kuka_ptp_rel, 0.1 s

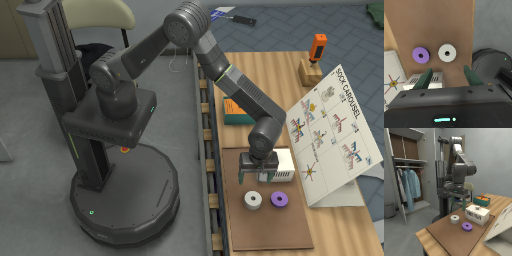R joints 14 53 67 0 59 -122, 630 -204 430, 0 0 -100, -95 -32 -1, 78. Torso joints 431. Base. Camera 625 -898 1448, -19 63 -76, 96 29 0

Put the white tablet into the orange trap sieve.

PTP_REL {A1 0.28, A2 0.34, A3 -0.57, A4 0.04, A5 0.27, A6 -0.31}
